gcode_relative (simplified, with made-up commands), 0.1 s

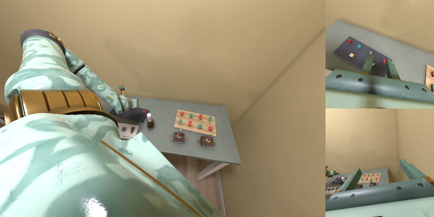R 355 -279 444, 75 66 -7, 66 -75 1, 110. L 277 542 163, 50 50 -70, 70 -71 0, 33. Base. Head 45 50. Camera 74 54 685, 45 46 -77, 71 -70 0

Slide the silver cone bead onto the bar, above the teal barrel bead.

T2 G91 G1 X-1.3 Y2.2 Z-22.4
